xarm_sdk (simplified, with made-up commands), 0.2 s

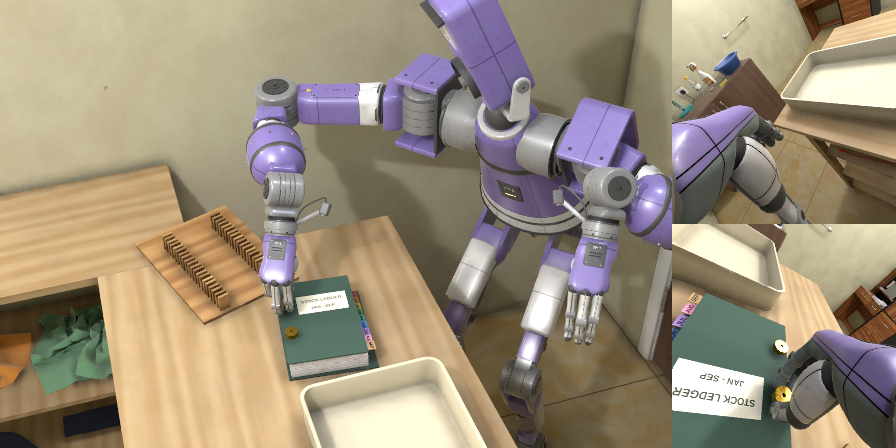R 541 -238 66, 0 1 -100, 92 39 0, 16, tips 15 32 124, 24 60 125, 6 64 125, -10 41 57. L 421 299 204, 0 0 -100, -97 -25 0, 96, tips 15 12 123, 21 -106 124, 4 -106 125, -13 -107 122. Base. Camera 1642 659 1378, -64 -45 -62, -55 83 -4
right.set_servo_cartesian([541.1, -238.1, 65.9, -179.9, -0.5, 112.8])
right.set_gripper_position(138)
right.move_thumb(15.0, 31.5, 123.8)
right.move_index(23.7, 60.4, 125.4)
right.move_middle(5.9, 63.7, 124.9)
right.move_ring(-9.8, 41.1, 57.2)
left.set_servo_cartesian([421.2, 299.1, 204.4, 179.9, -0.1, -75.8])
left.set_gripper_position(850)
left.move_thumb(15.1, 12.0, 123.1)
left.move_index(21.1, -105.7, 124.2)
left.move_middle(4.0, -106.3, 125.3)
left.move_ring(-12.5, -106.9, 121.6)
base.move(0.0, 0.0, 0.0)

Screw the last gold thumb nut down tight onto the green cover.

right.set_servo_cartesian([540.7, -239.1, 65.9, -179.9, -0.1, 88.5])
right.set_gripper_position(10)
right.move_thumb(16.9, 46.4, 119.1)
right.move_index(22.0, 51.0, 122.3)
right.move_middle(5.7, 53.9, 120.9)
right.move_ring(-9.7, 41.6, 56.6)
left.set_servo_cartesian([421.0, 299.1, 204.3, 179.9, -0.1, -75.8])
base.move(-0.1, 0.0, 0.0)
